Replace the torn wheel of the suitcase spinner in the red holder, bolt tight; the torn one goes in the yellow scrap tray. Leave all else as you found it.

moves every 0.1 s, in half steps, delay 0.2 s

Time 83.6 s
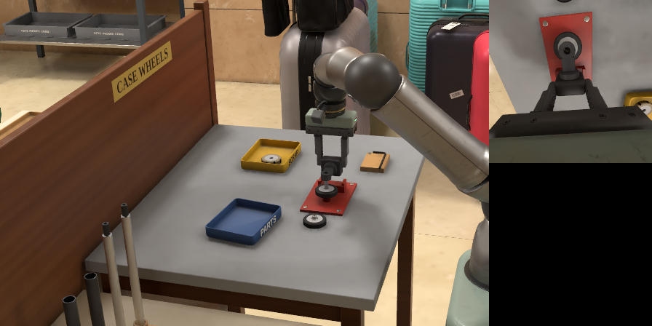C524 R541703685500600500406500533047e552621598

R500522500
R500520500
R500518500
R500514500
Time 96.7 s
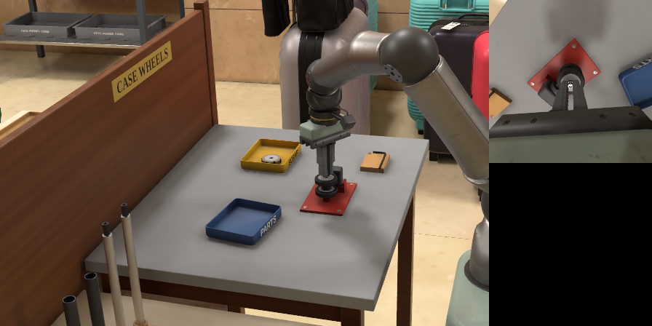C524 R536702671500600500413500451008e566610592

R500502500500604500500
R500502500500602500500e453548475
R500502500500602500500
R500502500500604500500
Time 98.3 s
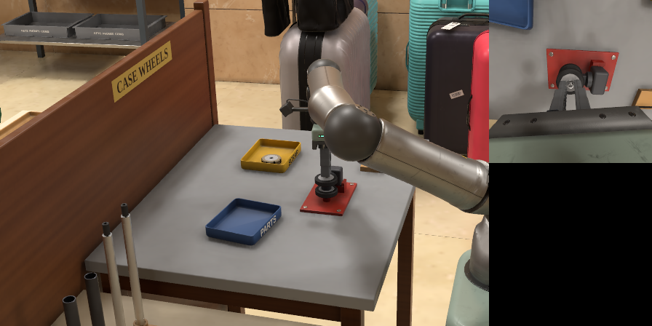C524 R536702671500600500519500598013e541639581

R500500500500492500500
R500500500500454500500
R500500500500414500500e524462503
R500498500500398500500
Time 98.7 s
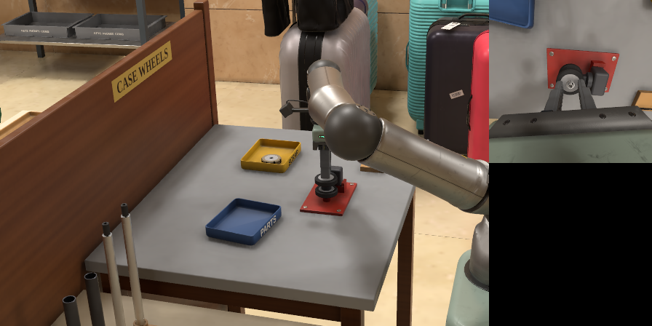C524 R536702671500600500512500599025e541639581

R500500500501396498500
R502500501500396500500e536454512
R500500500500398500500
R500498500500398500500
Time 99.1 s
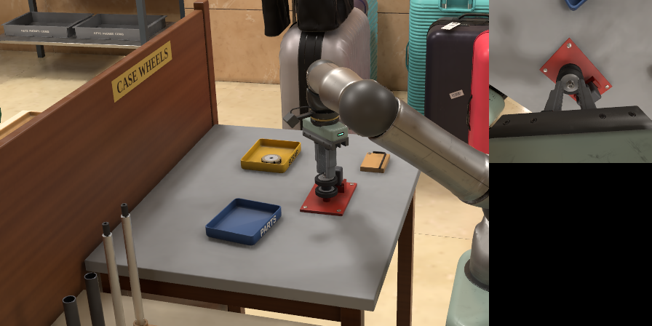C524 R536702671500600500439500579025e548628582

R500498500500396500500e541454522
R500500500500396500500
R500500500500396500500
R502500501500396500500e542462526
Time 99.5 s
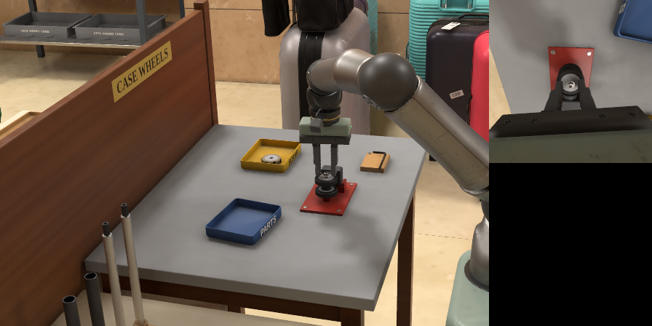C524 R536702671500600500401500511025e557618587

R500500500500398500500
R500500500501398498500
R502498501500396500500e540472527
R500500500500396500500
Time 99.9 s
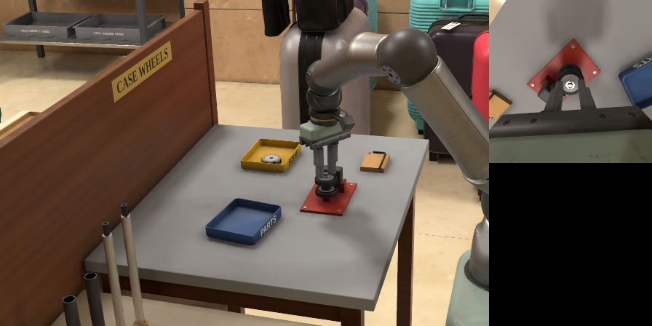C524 R536702671500600500417500444025e566609593

R500500500500396500500
R500500500500396500500e533482527
R500500500500396500500
R500500500500396500500
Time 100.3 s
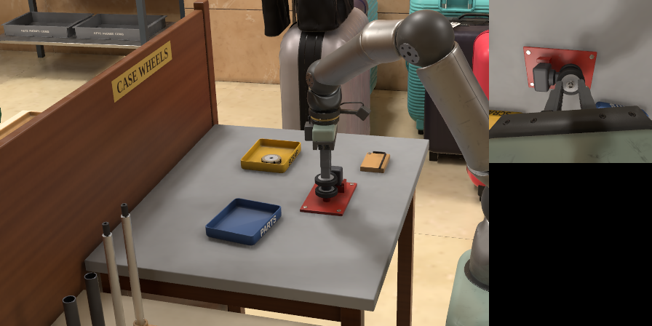C524 R536702671500600500494500400025e575604600

R500498500500396500500e523490520
R500500500500398500500
R500502500500396500500
R500500500500396500500
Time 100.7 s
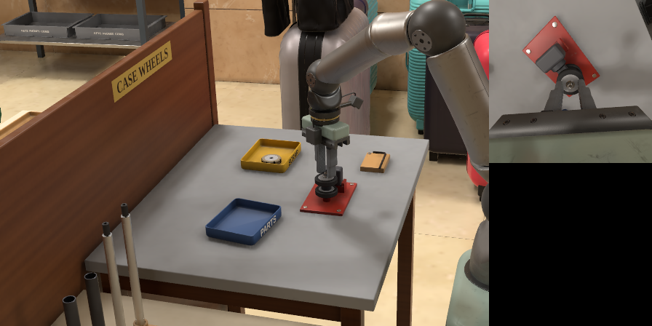C524 R536702671500600500568500426025e581601605

R501500498500398500500e513496511
R500500500500400500500
R500500500500410500500
R499500502500442500500
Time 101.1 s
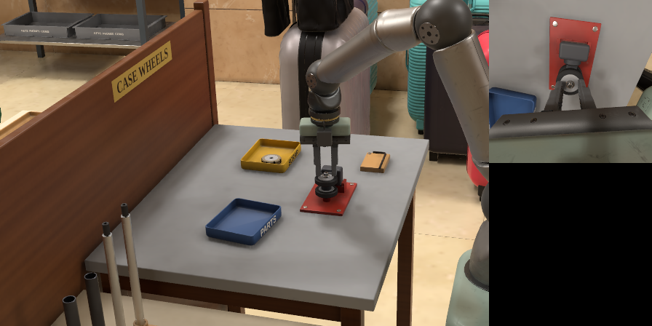C524 R536702671500600500600500497025e585600609

R500500500500476500500
hold
hold
R500500500500500500475
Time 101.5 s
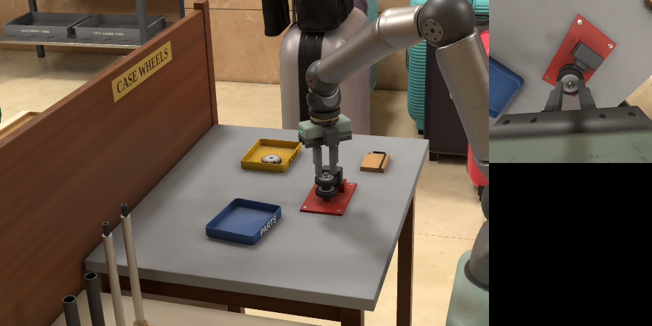C524 R536702671501600500594499533025e587599611

hold
hold
hold
R500500500500508500500
R500500500500544500500
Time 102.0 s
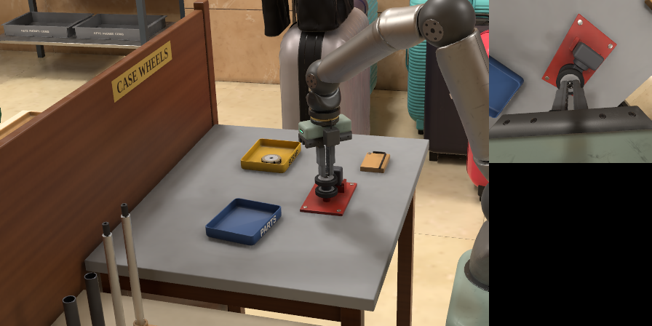C524 R536702671500600500594499533008e587599611

R500500500499584502500e488502486
R500500500499602502500
R500500500500604500500
R500500500500604500500
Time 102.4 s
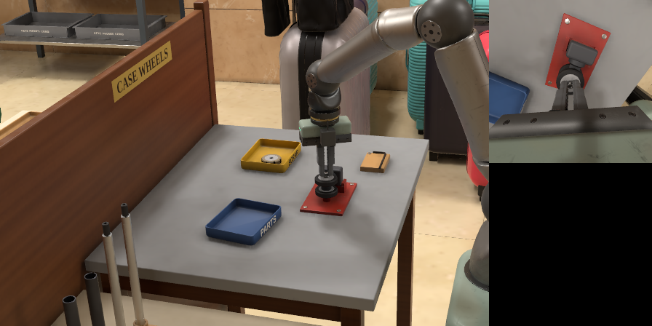C524 R536702671500600500600500500008e586600609

R500500500500604500500e481508481
R500500500500602500500
R500500500500604500500
R500500500500604500500e472512474
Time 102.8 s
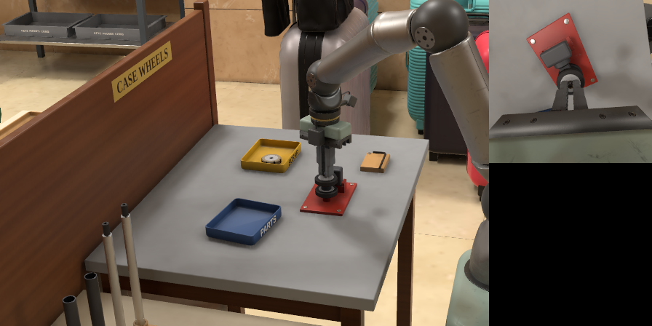C524 R536702671500600500569500428008e582601606

R500500500500604500500
R500500500500604500500
R500500500500604500500e464520470
R500500500500604500500
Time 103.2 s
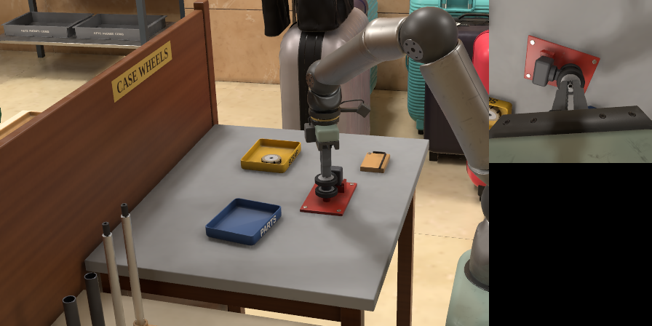C524 R536702671500600500496500400008e576603601

R500500500500602500500e460528468
R500500500500604500500
R500500500500604500500e456534467
R500500500500604500500
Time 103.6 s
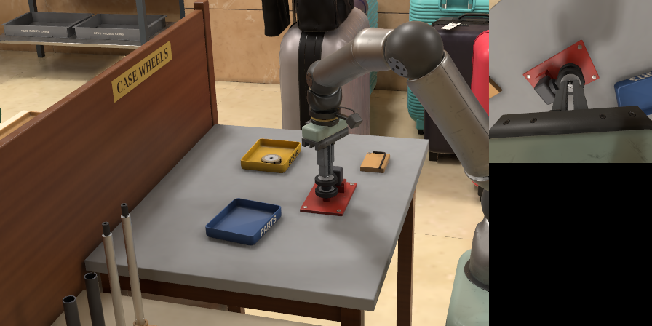C524 R536702671500600500425500434008e568608594

R500500500500604500500
R500500500500602500500e456544473
R500500500500604500500
R500500500500604500500e457548478
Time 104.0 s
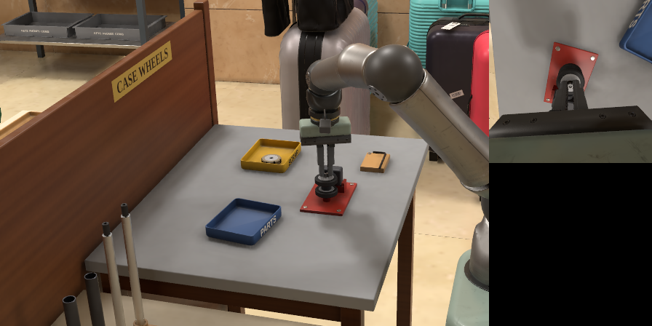C524 R536702671500600500400500508008e559616588

R500500500500604500500
R500500500500604500500e461550483
R500500500500602500500
R500500500500604500500
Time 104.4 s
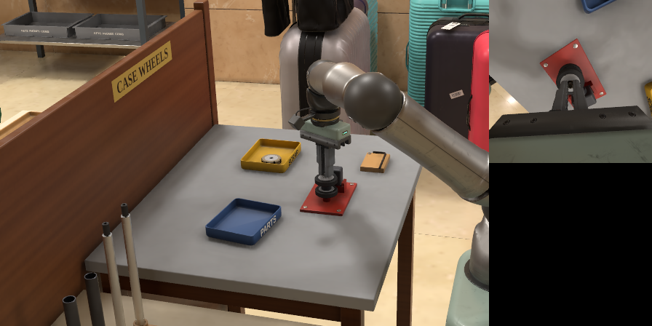C524 R536702671500600500437500578008e549627583

R500500500500596500500e470548490
R500500500500560500500
hold
hold
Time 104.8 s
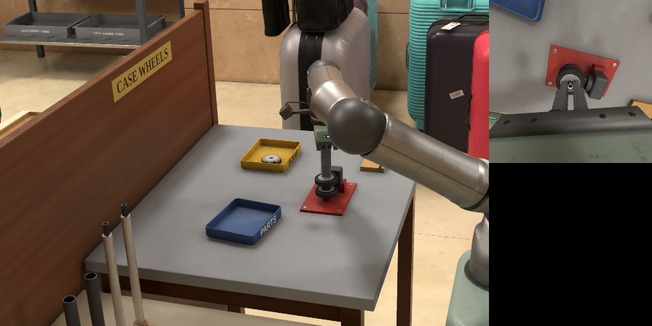C524 R536702671500600500510500600008e541638581

hold
R500500500500500500517
hold
hold
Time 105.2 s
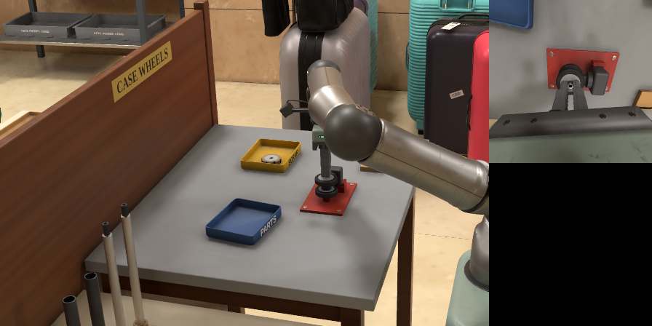C524 R536702671500600500518500598008e541639581

hold
R500500500500476500500
R500500500500434500500
R500500500500406500500e528458505
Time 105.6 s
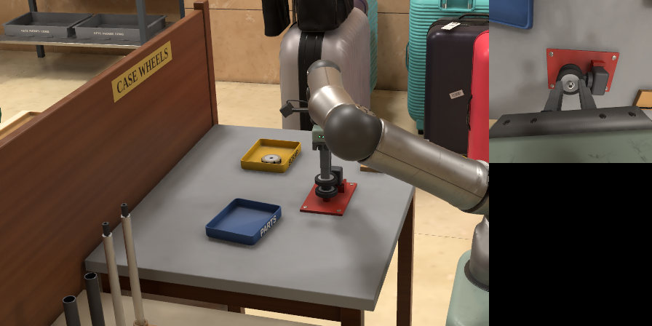C524 R536702671500600500516500599025e541639581

R500500500500398500500
R500500500502396501500
R502498501502394501500e536452512
R500498500501396498500
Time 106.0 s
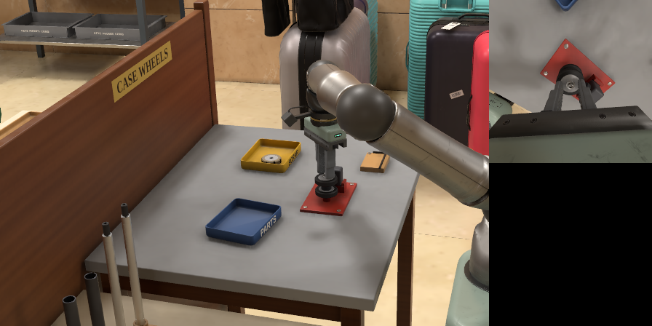C524 R536702671500600500448500585025e546630582

R500500500501396498500
R500500500500396500500e543456524
R500500500500396500500
R500500500500396500500
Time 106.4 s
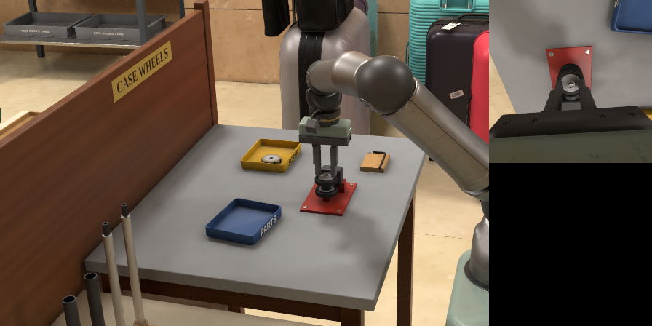C524 R536702671500600500402500521025e555619586

R502498501500396500500e541464528
R500500500500396500500
R498500499500396500500
R502498501500398500500e539476529
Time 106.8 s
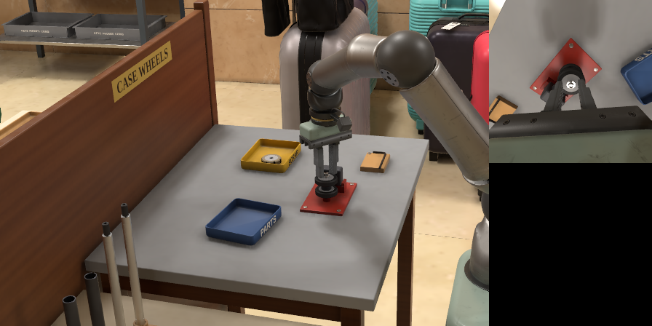C524 R536702671500600500418500443025e565610592

R500500500500398500500
R500500500501396498500
R500498500500396500500e529484526
R498500499500396500500
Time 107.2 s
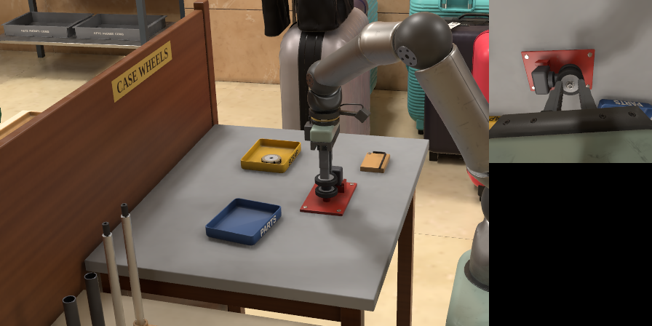C524 R536702671500600500483500401025e574605599

R500502500500396500500
R502500501500396500500
R500500500500396500500e518492516
R500500500500396500500
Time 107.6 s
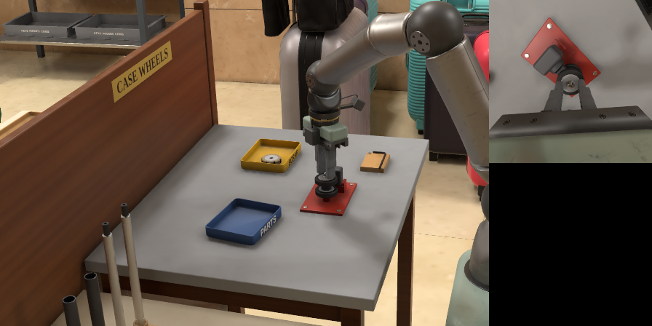C524 R536702671500600500560500420025e581601605

R500500500500398500500
R500500500500398500500
R500500500500400500500e512498510
R500500500500424500500
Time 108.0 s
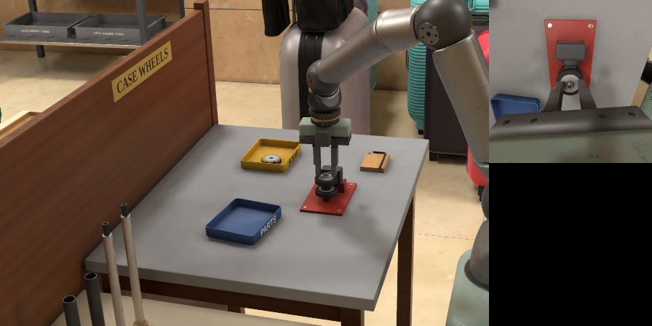C524 R536702671500600500599500487025e585600609

R500500500500462500500
R500500500500486500500
hold
hold
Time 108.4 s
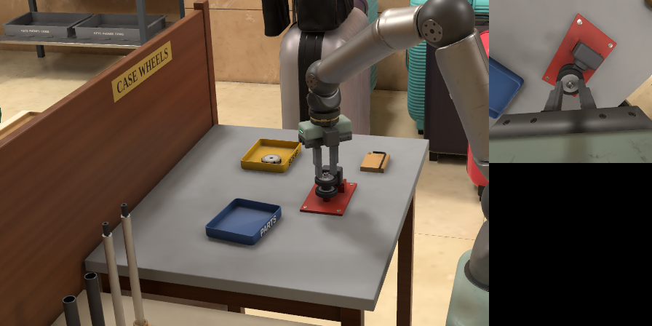C524 R536702671500600500594500533025e587599611

R500500500500502500475
hold
hold
hold
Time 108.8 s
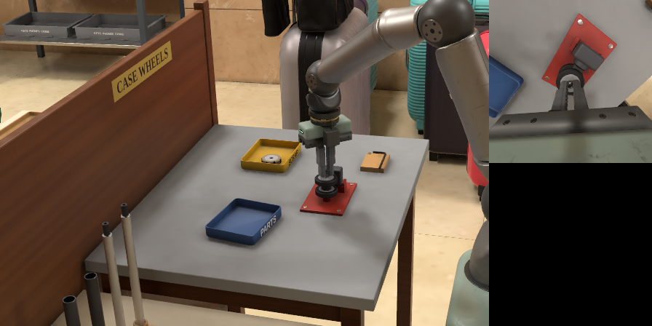C524 R536702671500600500594500533009e587599611

R500500500500508500500
R500500500500544500500
R500500500500584500500
R500500500500602500500e486504483
R500500500500604500500
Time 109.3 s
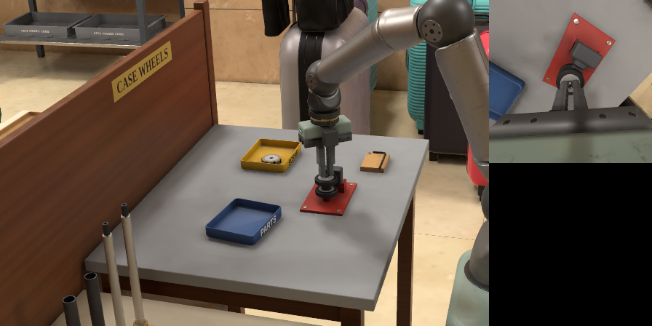C524 R536702671500600500598499519008e586600610

R500500500500604500500
R500500500500604500500e481506479
R500500500500604500500
R502500501500602500500
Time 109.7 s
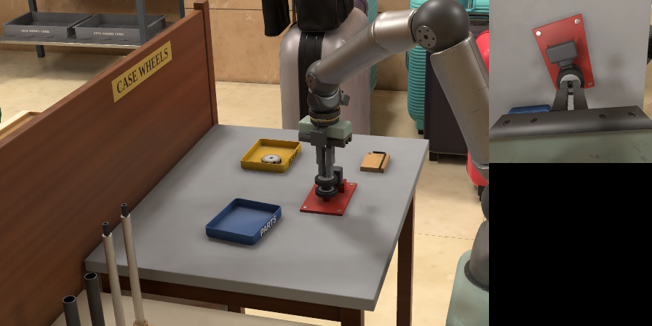C524 R536702671500600500582500443008e583601607

R502500501500604500500e474510475
R502500501501604498500
R502500501501604498500e467516471
R502500501500604500500
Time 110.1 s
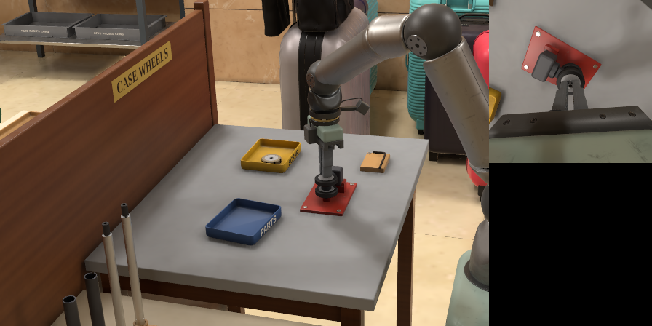C524 R536702671500600500516500401008e578602602

R502500501500604500500e462524467
R501500498500604500500
R501500498501604498500
R501500498500604500500e453534468
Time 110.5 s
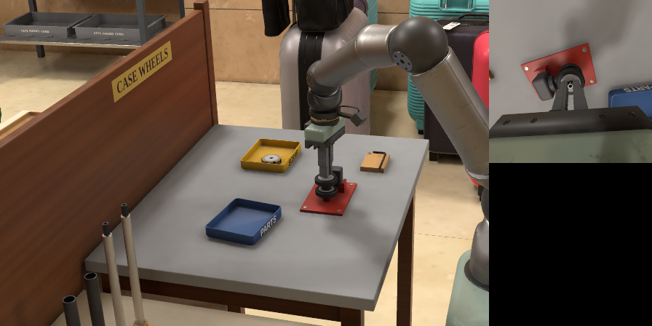C524 R536702671500600500448500414008e571607596

R501500498500604500500
R501500498500602500500e454542473
R501500498498604499500
R501500498498604499500e455548477
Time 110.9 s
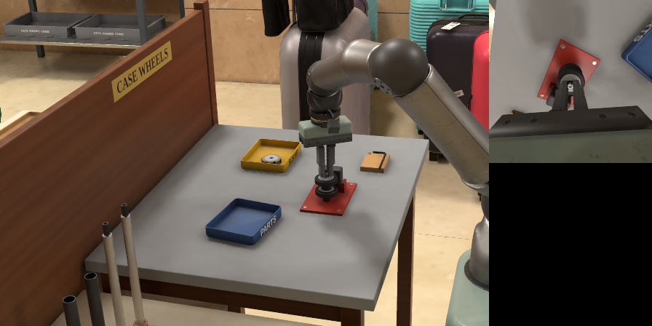C524 R536702671500600501401500488008e561614589

R501500498500604500500
R501500498500604500500
R500500500500604500500e461550485
R500500500500602500500
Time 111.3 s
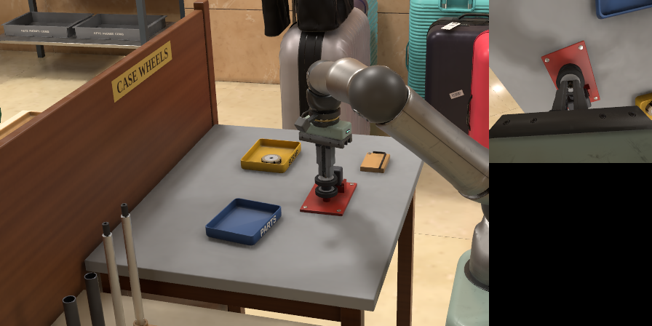C524 R536702671500600500423500563008e551624584

R500500500500602500500e466550489
R500500500500598500500
R500500500500560500500
hold
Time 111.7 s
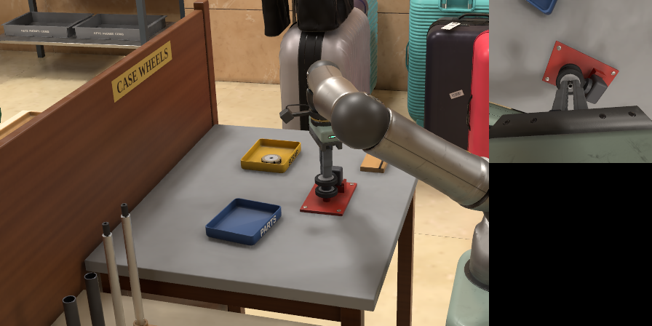C524 R536703671500600500492500600008e543635581

R500500500500502500500
hold
R498500499500500500517
hold
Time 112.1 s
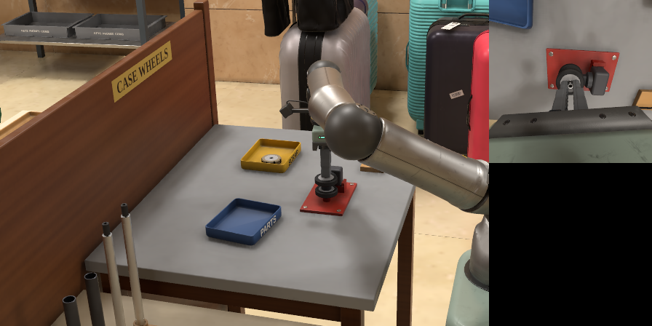C524 R536703671500600500518500598008e541638581

R500500500
hold
R502500501500492500500
R500500500500456500500e510484501
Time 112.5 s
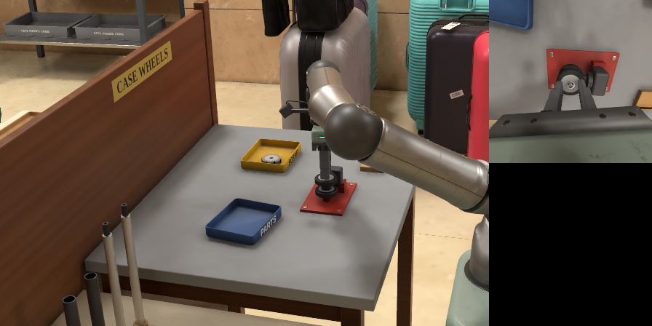C524 R536703671500600500518500598025e541638581

R500500500500416500500
R500500500500398500500
R500498500500396500500e534452511
R501498498500396500500
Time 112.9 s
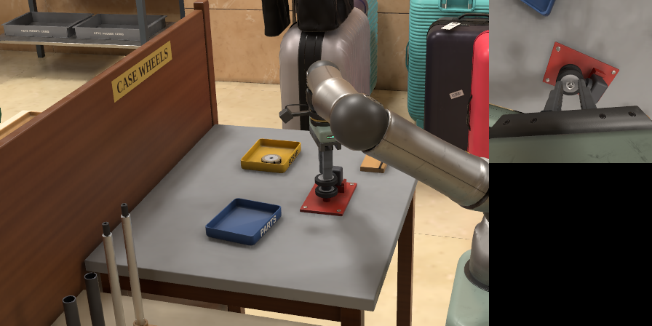C524 R536703671500600500475500597025e544634581

R501500498500396500500e538454514
R502500501500396500500
R499500502501396498500
R500498500500396500500e541458523
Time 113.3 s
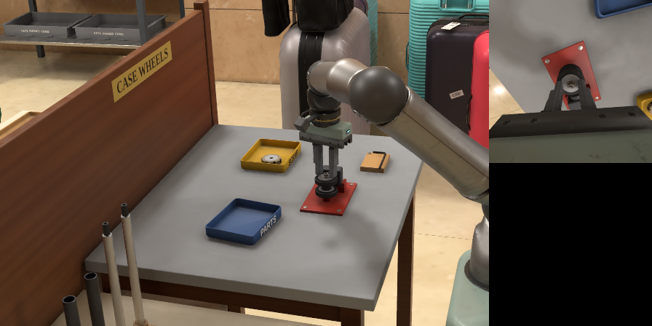C524 R536703671500600500413500549025e552623584

R500500500500396500500
R500500500500396500500
R500500500500396500500e543466530
R500500500500396500500
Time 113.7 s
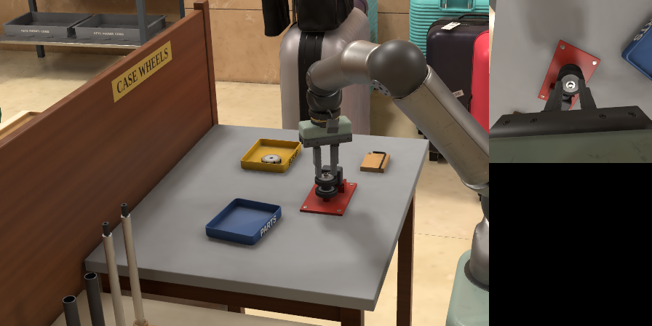C524 R536703671500600500404500471025e561613590

R500500500500398500500
R500498500500398500500e535476528
R500500500500396500500
R500500500500396500500
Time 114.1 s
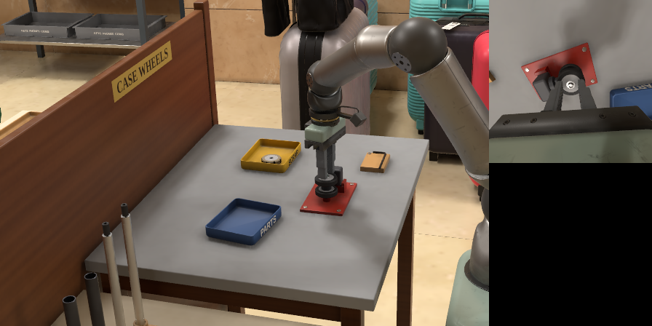C524 R536703671500600500446500416025e571606597

R502500501500396500500e528486524
R500500500500396500500
R498500499500396500500
R500498500502396501500
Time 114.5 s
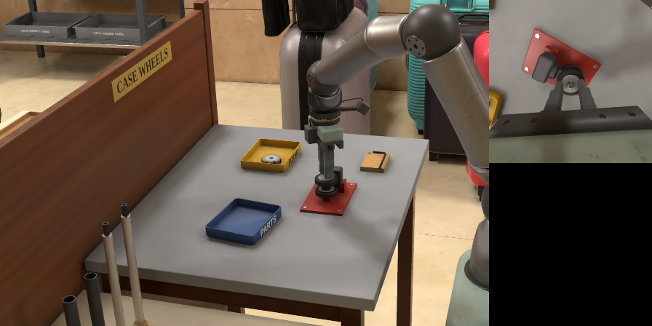C524 R536703671500600500533500406025e578602603

R500500500502396501500e517494514
R500500500500398500500
R498500499500396500500
R502500501500400500500
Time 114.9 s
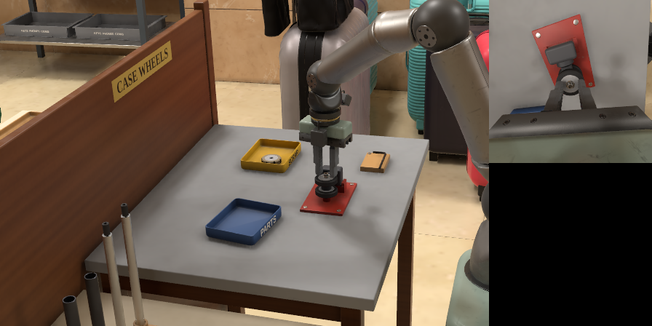C524 R536702671500600500591500458025e583600607

R501500498500410500500
R500500500500442500500
R500500500500476500500
R500500500500492500500
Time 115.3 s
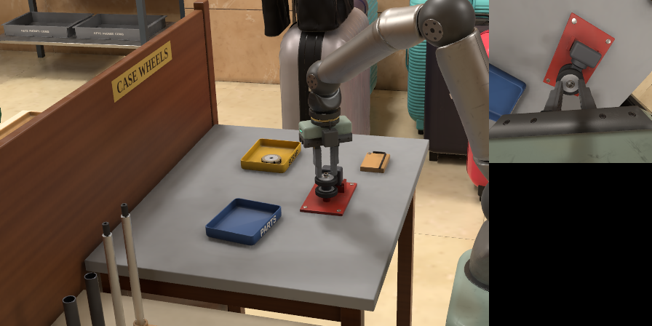C524 R536702671500600500596500527025e587599611

R500500500
hold
R500500500500502500475
hold
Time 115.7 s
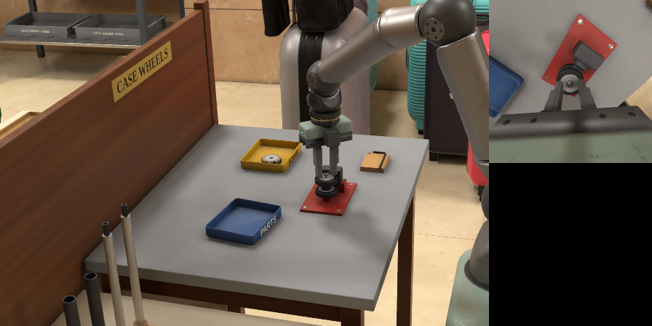C524 R536702671500600500594500534025e587599611

hold
hold
R500500500500506500500
R500500500500544500500e488504490
